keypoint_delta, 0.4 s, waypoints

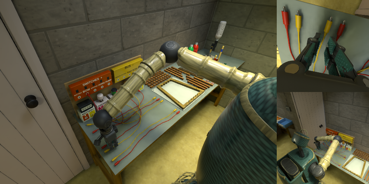R -142 726 430, 7 100 5, -61 0 79, 20. Camera 762, 0 63 78, 100 -1 0

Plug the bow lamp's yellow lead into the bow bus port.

R500517500499501498500501499
